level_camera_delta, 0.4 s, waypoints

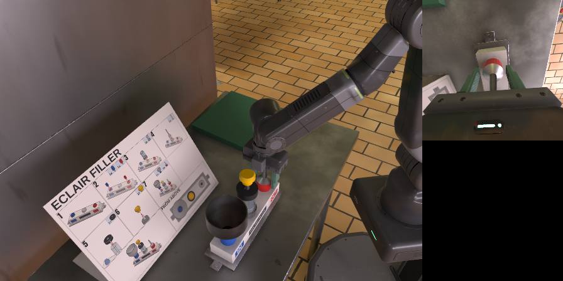R 99 743 650, 0 100 0, 81 0 -58, 54. Camera 1668, -5 67 74, 100 7 0

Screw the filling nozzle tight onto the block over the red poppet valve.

R502500500500396501500
